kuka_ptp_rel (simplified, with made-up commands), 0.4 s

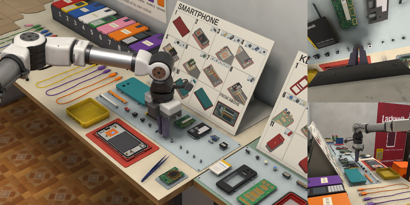R joints -25 89 98 90 91 82 130, 762 -191 24, 0 0 -100, -27 -96 0, 7. Torso joints 628. Camera -232 -897 949, 67 49 -56, 57 -82 -5

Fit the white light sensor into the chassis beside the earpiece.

PTP_REL {A1 -4.94, A2 2.23, A3 -1.53, A4 5.54, A5 -1.66, A6 1.42, A7 -0.36}
GRIP(0.0)
